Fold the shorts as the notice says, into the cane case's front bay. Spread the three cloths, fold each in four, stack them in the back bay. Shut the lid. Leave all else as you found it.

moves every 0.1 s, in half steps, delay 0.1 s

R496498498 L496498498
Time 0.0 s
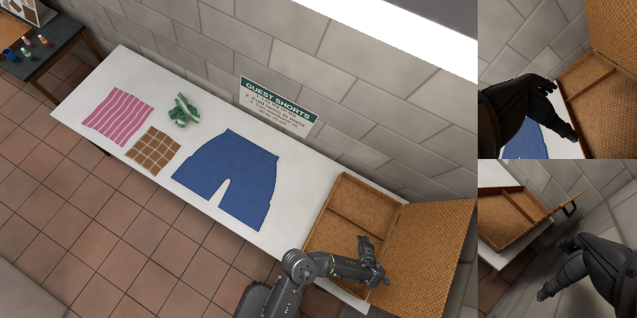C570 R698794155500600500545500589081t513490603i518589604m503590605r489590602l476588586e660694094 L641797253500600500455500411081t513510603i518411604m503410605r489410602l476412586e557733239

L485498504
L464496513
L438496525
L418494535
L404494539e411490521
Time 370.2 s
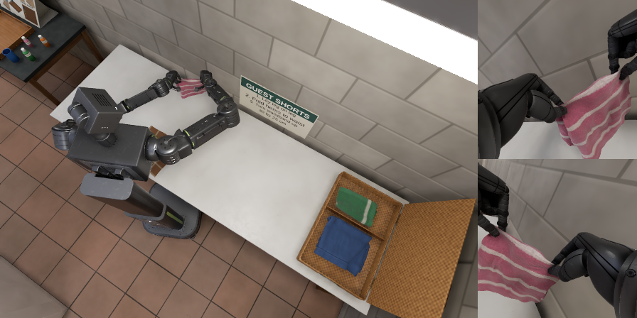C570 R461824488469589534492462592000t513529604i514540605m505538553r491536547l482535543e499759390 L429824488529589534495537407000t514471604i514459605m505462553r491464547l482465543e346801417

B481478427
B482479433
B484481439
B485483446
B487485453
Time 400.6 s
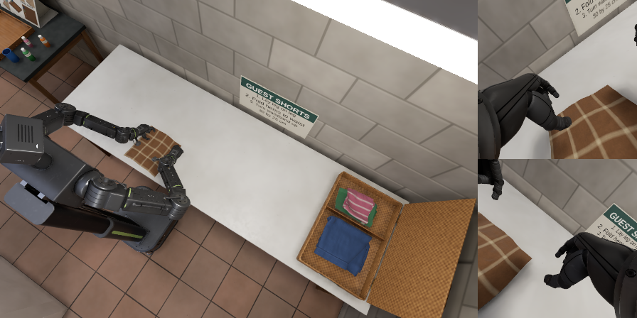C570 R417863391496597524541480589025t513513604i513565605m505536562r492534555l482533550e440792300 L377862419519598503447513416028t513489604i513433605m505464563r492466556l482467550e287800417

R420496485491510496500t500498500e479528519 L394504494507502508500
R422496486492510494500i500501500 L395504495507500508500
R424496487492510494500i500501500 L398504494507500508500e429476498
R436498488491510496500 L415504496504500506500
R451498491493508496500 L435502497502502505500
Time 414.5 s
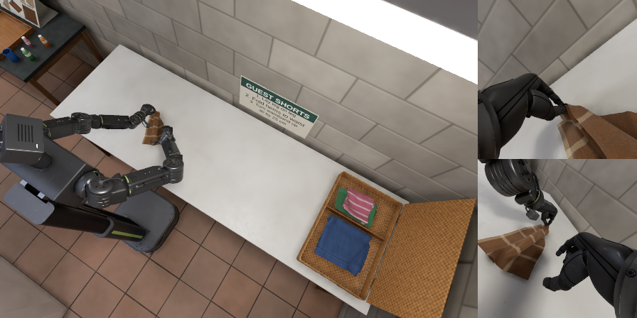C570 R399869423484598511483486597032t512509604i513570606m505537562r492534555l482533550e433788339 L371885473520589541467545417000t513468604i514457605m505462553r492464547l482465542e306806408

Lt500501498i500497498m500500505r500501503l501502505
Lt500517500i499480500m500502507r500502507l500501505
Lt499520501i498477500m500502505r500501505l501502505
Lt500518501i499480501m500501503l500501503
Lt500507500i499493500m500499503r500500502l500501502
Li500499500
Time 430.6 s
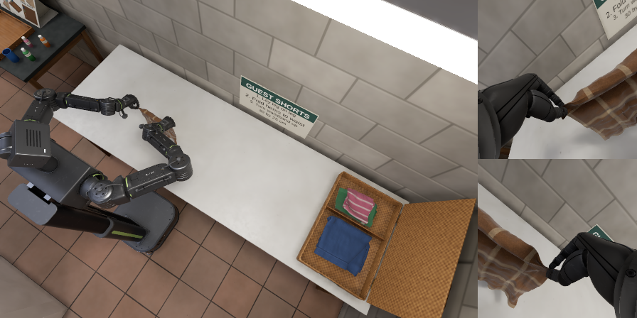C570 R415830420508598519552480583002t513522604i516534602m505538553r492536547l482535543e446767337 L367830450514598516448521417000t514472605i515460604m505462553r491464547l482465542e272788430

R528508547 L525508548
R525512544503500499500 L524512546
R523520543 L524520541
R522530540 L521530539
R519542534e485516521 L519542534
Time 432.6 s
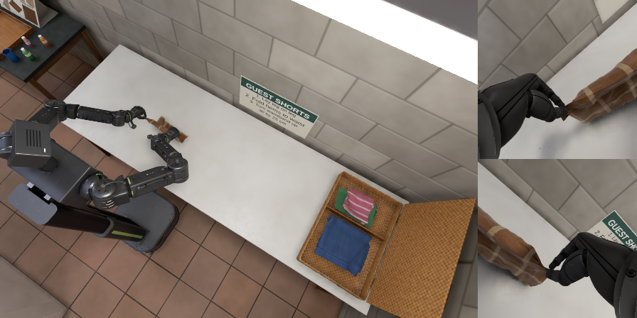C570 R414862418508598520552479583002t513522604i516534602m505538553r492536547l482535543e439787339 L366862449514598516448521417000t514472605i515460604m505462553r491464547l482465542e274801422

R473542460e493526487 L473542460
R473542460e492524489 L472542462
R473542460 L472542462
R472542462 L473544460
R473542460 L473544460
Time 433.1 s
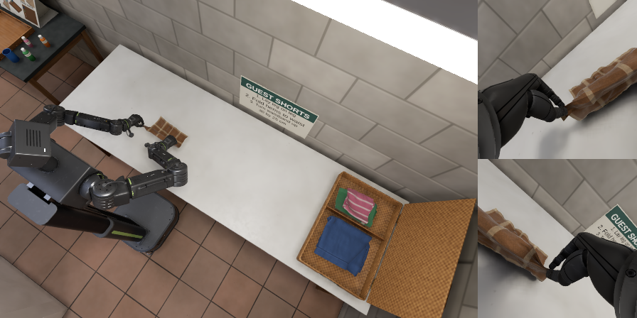C570 R409871410508598520552479583002t513522604i516534602m505538553r492536547l482535543e437793336 L360871440514598516448521417000t514472605i515460604m505462553r491464547l482465542e270806417

R473540460 L474542458e493518483
R472538457 L473540460
R470538456e490524488 L472538457
R470534456497500501500 L470534456497500501500
R470532454496500503500 L468532453496500503500
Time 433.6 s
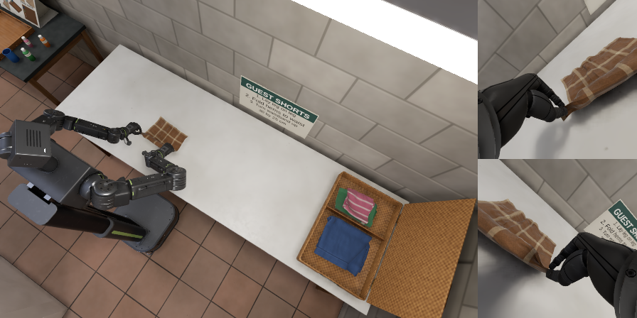C570 R403880401508598520552479583002t513522604i516534602m505538553r492536547l482535543e435799333 L355880431514598516448521417000t514472605i515460604m505462553r491464547l482465542e268810413

R470532454495500502500 L470532454494500504500
R472532457494500504500 L472534457494500504500
R477538466485500508500 L478540467485500508500
R485544477478500513500e495502506 L484544479478500513500
R492538489475500514500 L492540489474500516500
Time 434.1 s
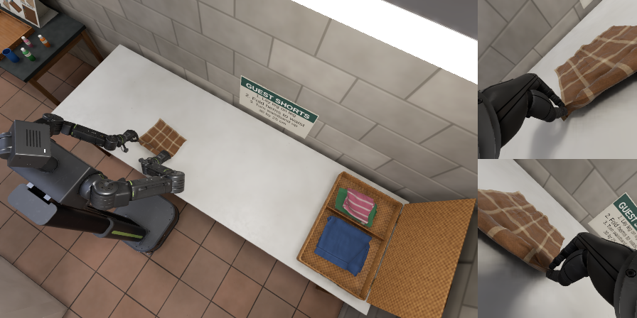C570 R397888391505599515552484584002t513522604i516534602m505538553r492536547l482535543e433804330 L349888422511599512448516416000t514472605i515460604m505462553r491464547l482465542e265813409

R498528499479500512500 L496528498479500514500
R499514502487500509500 L499514502487500507500
hold
hold
hold
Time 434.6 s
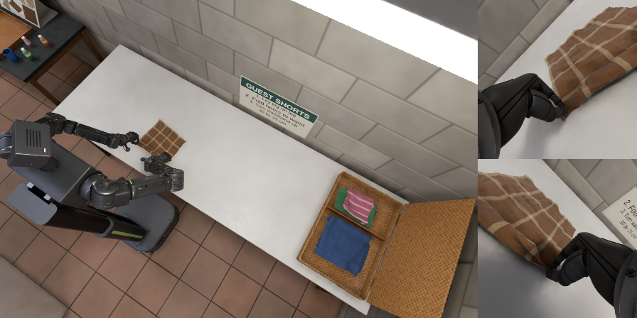C570 R396893390497600502553500585002t513522604i516534602m505538553r492536547l482535543e432803333 L348893420503600498447500415000t514472605i515460604m505462553r491464547l482465542e268813410

R497504501 L497506501
R498510499t501515496 L498512499
R496510498t500513497i500496498m500499502r500499501l500500501 Lt500487496i502509496m500501502r500500501l500500501
R496506496t500509499i499508502m500500505r500498505l501498505 L496506496t499495498i499497499m500500505r500501503l501501503
R495504493t500505500i498517503m500499508l500499505 L494506495t498501500i498489501m500502507r501503506l501502506
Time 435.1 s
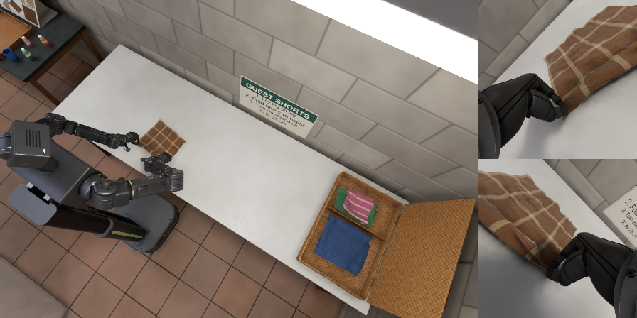C570 R396894390496600502553500585001t513522604i515535603m505537554r492535547l482535543e432803333 L348894420503600498447500415000t515471605i518460605m505463554r491464548l482465543e268813410

R495504493t500508500i498513502m500499507l500498505 L494504495t498499500i495492501m500501507r500502507l500501504
R495502493t500500501i498517501m500500504r500500502l500499503 L493504496t498505500i496490500
R496502494i498514501m500500502r500500502 L491504496i497493500l500500501
R496504494t500493501i498516501l501500501 L491504496t499509501i498490500l500500501
R495504493r500500502 L492504494t499508501i498492500l500500501
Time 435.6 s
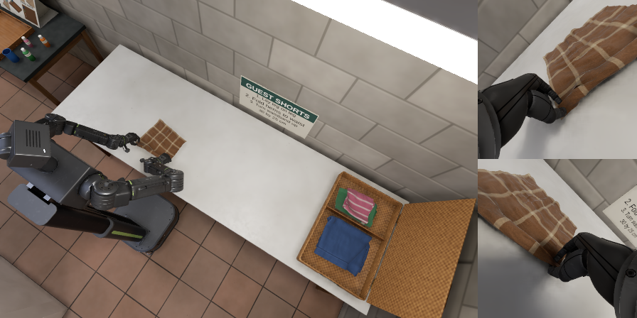C570 R396894388497600502553500585004t513528604i513554604m505537562r492534553l482533549e432804332 L347894419503600498447500415003t513471604i513448605m505464562r491467555l482466548e267813410

R493504492t500489500i499513500 L492504494t499511501i498490500l500500501e503498504
R495504493r500500502 L494504495t499511500e503498504
R495504493t499488499i499511500 L494504495t499513500i498493500
R495504493t499489499i499509500 L494504495t499513500i499494500
R496504491t500489499i500508500 L492504494t499512500
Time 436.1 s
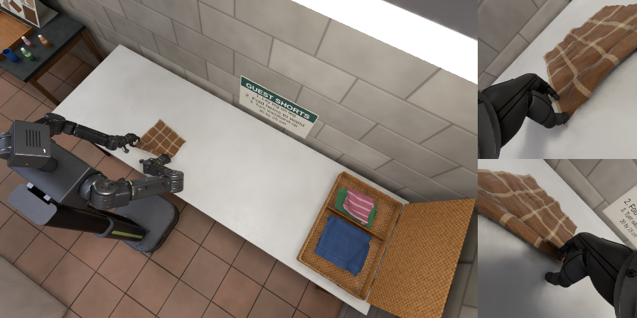C570 R395894387497600502553500585024t512516604i512567604m505537562r492534555l482533550e432804331 L346894418503600498447500415018t513481604i512438605m505464562r491466555l482466549e267813410

R496504491t500496500i500508500 L492504494t499512500i500493500
R496502494t500500501 L494504495t500501500
R496502494t500500501i500506500 L494504495t500495500
R496502494i500504500 Lt501493501i500498501
R495502493t501496500i500504500 Lt501493501i501500501
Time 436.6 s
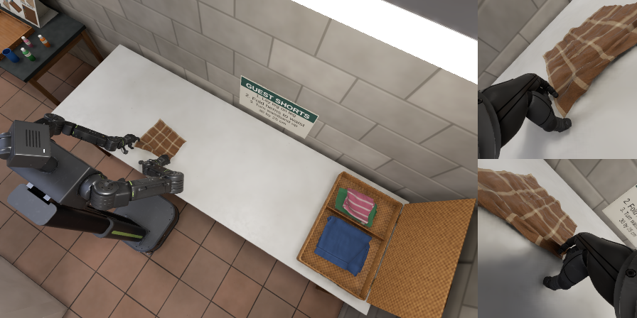C570 R394894385497600502553500585034t512510604i513576604m505537562r492534556l482533550e432805330 L345895416503600499447501415030t512490604i512431605m505464562r491466555l482466549e266813409

R495502493t500495500 Li501502500
R494502495t500493500 Lt501494500i501503500
R494502495t500493500i500501501 Lt501493500i500504500
R494502495t500492500i500501501 Li500504500
R495502493i500501501 Lt501493499i500504500
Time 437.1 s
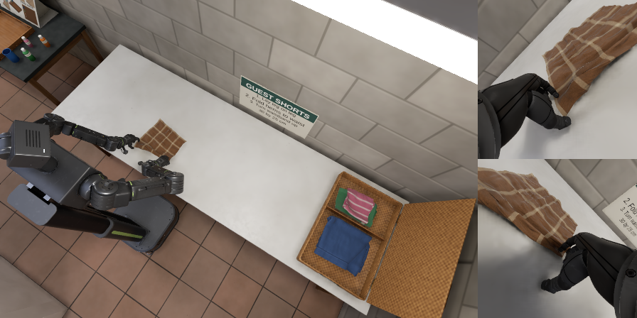C570 R393894384497600502553500585044t513503605i513581605m505537562r492534556l482533550e432805329 L345894416503600498447500415027t512487605i512433605m505464562r491466555l482466549e266813409

R495502493t500499500i500499501 Li500504500
Lt501494499
Rt500502500i500496501 L497502501
R498496499i500494501e504492504 L496496500t500502500i500502500
R498486499i500493500 L497486501t500504500
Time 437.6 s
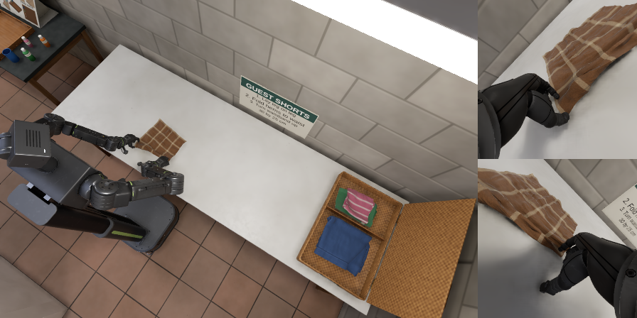C570 R393894383497600502553500585047t513500605i512583605m505537562r492534556l482533550e432805329 L345894416503600499447501415018t513481604i512436605m505464562r491466555l482466549e266813409

R501468503i500494500 L500468504
R504448509t500502500i500499500 L504450511t500504500i500498500
R510432521t500505500i500496500 L508434520t500509500i500492500
R516422530e530454508 L515424528i500491500
R529420550t500504500e530446517 L522418538
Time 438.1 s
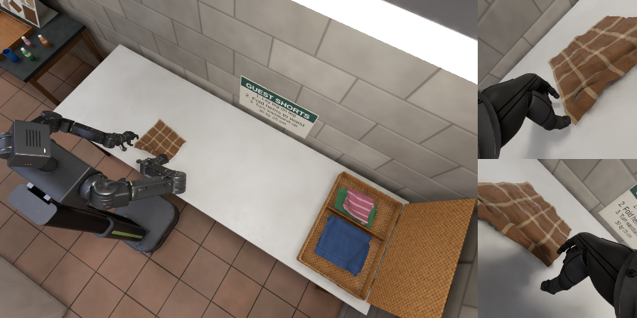C570 R394885385497600502553500585039t513504605i513574606m505537562r492534556l482533550e435801329 L346885419503600498447500415028t513489604i512432605m505464562r491466555l482466549e264810412

R537424565t500504500i500497500e527442522 L526422542
R533440559t500501500i500499500 L522438540
R524456541t500502500i500496500 L518458531
R510476521t500499500i500501500 L509476518
R503488508
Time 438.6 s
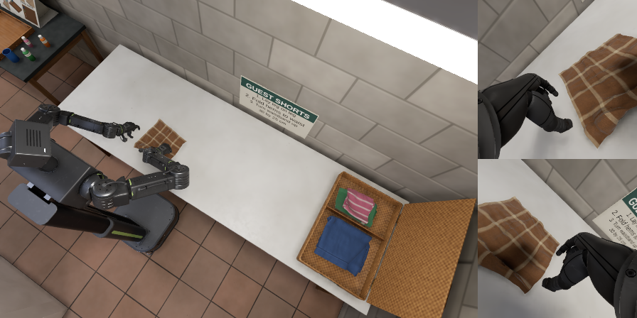C570 R401871396496600502553501585033t512507605i513570605m505537562r492534556l482533550e440791333 L351871427503600498447500415034t513493604i512428605m505464562r491466555l482466549e265804417

Rt500499500
hold
hold
R501506503501502498500 L507506508500502500500t500497500i500502500l501501501
R505514507501504498500t500505500i500495500m500500499r500500499 L517514515500504500500t500492500i501507500m500500499l501501500
R512522513501506498500t500502500i500498500m500501500r499500500 L528522525501506498500t500497500i500502500m500500501l501501501e534504508
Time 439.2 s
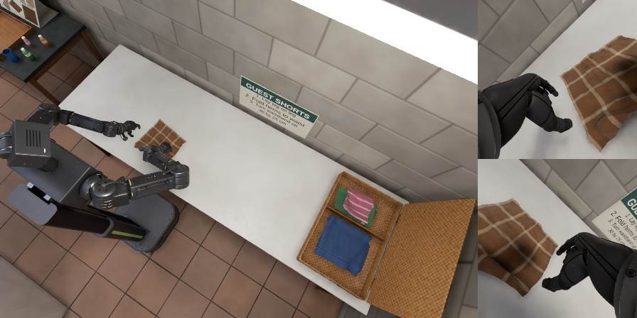C570 R401871396497600502554500584035t512507605i513572605m505537562r492534556l482533550e440790333 L352871428503600498447500416033t513492604i513429605m505464562r491466555l482467550e266804418

R513530515501508498500t500503500i500498500m500501500 L532530529503508499500t500496500i500503500m500499500
R514534516501510498500t501509499i501492499m500500499r500500499l500500499 L534534530503510499500t500502500i500499500m500500501
R511538514503510499500t500502500i500498500m500499500r501500500l500500501 L530538526501510498500
R510540512503510499500t500499500i500501500 L522540522501510498500i500499500
R508542511501510498500r500500501l500500501e482522509 L518542518501508498500
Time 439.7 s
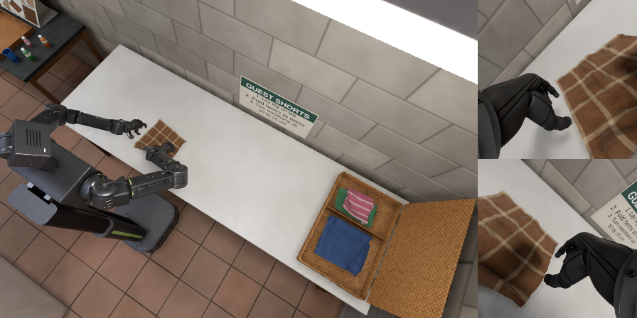C570 R405878400498600503559499581025t513513604i513565605m505537562r492534555l482533550e438794335 L360878434504600499441501419029t513489604i513432605m505464563r491467555l482468550e273805419

R506546510500506500500e480520513 L512546517500506500500
R504550509499504502500 L507550513500504500500
R503554508 L503554508
R502554505 L500554504499500502500
R499544502498500499500 L500546500
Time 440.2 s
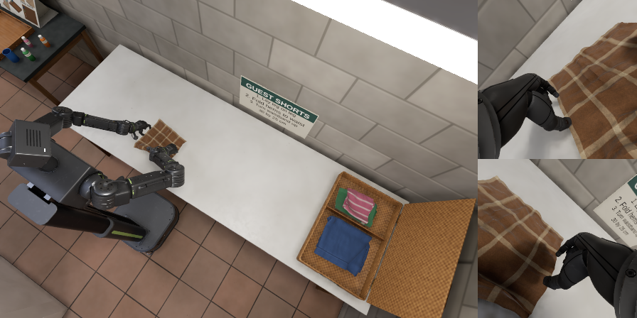C570 R406889402497600503562500578029t513510604i513568605m505536562r492534556l482533550e433799337 L362889437503600499438501421029t513490604i513432605m505464563r491467555l482468550e279809417

R500532500 L499532502
R498518499 L498518499
R497508501500500500500
hold
hold
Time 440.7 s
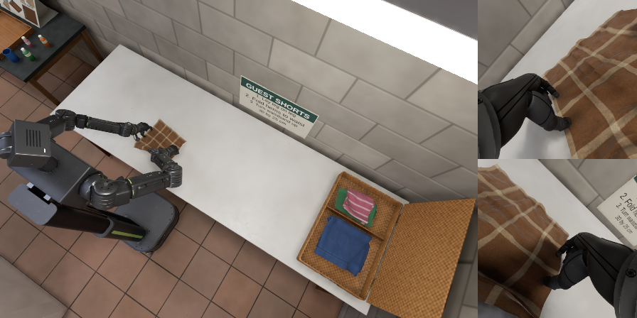C570 R407894402497600502562500578029t513510604i513568605m505536562r492534556l482533550e430803337 L362894437502600498438500421030t513490604i513431605m505464563r491467555l482468550e282812415

Ri500501500
hold
R496504498 L497502501
L497504501
hold
R498506499i500501500 L498504499
Rt500503500i500497500 Lt500496500i500503500
Rt500505500i500495500 Lt500494500i500505500
hold
Ri501495500 Li500505500
Rt501505500i501495500 Lt500496500i500505500
Li500505500
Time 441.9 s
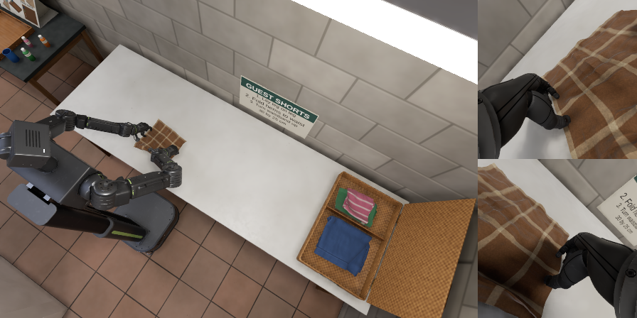C570 R406894402497600502562500578026t512513604i512566605m505536562r492534556l482533550e430803338 L362894437503600498438500421024t513486604i513435605m505464563r491467555l482468550e282812415

Ri500496500 Lt500496500i500505500
Rt500504500i500496500 Li500505500
Rt500504500i500496500 Lt500496500i500505500
Rt500505500i500496500 L497506501i500505500
Ri500495500 Lt500496500i500506500
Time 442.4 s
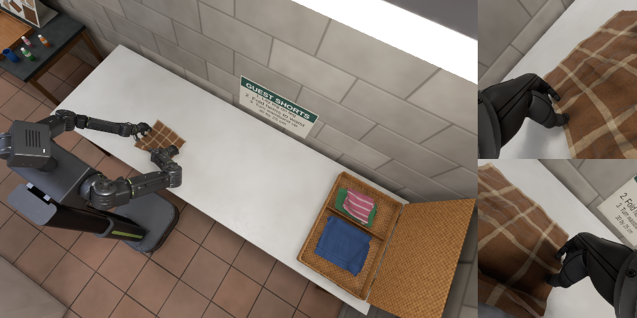C570 R406894402497600502562500578021t512515604i512562605m505536562r492534556l482533550e430803338 L362894437503600498438500421017t513482604i512441605m505464563r491467555l482468550e282812415

Rt500505500 Li501506500
Rt500505500i500495500 Lt500496500i501506500
Rt500505500i500495500 Lt500496500i501506500
Rt500505500i500495500 Lt500496500i501506500
Rt500505500i500494500 Lt500496500i501507499
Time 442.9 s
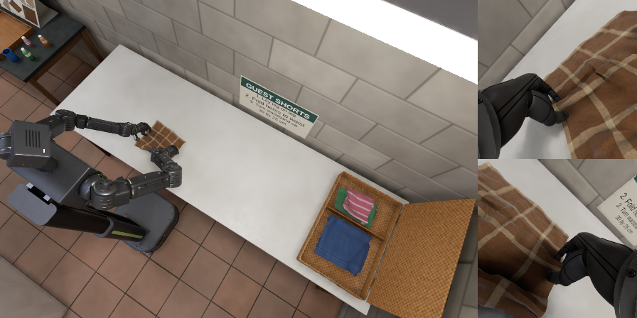C570 R406894402497600502562500578015t512520605i512558605m505536562r492534556l482533550e430803338 L363894437503600499438501421009t513477604i513447606m505464563r491467555l482468550e282812415

Rt501505500i501494500 Lt500496500i501507499
Rt500505500i501494500 Lt499496500i500506500
Rt500506500i501493500 Lt500496500i500504500
Rt500506500i501493500 Lt500496500i501505499
Rt500506500i501493500 Lt500495500i501506498
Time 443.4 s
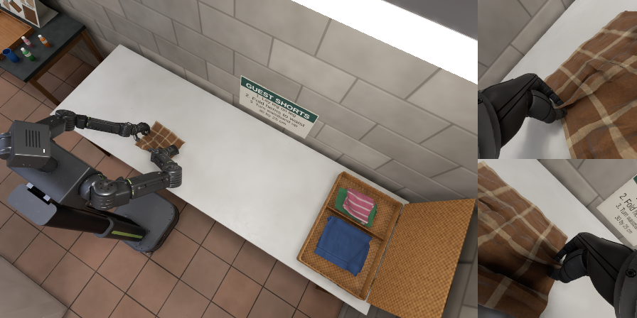C570 R407894402497600502562500578006t513526605i513552606m505536562r492534556l482533550e430803338 L362894437503600498438500421000t513472604i514455606m505464563r491467555l482468550e282812415

Rt500506500i501492499 L497506501t500495500
Rt500506500i500496499 Lt500499500
Rt500506500i500498499
Rt500507499 Lt500500499
Rt500506498i501493498
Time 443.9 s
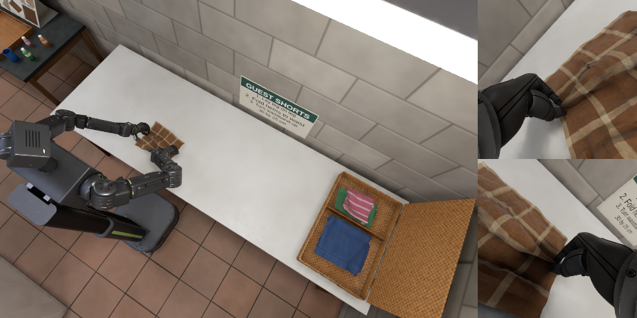C570 R406894402497600502562500578000t512533605i513547606m505536562r492534556l482533550e430803337 L362894437503600498438500421000t512471605i514457605m505464563r491467555l482468550e282812415

Rt501511496i502487496m500500498r500500498l500500498 Lt500495499i500502499
Rt502516493i503481493m500500497l501500498 Lt501489497i501507497m500500498r500500499l500499499
Rt502517493r500500497l501500498 Lt501484495i502512495m500500497r500500497l500500498
Rt502518493i503482493m500500497l501500498 Lt502483494i503514494
Ri501482492r500500498 Lm500500497l501500498
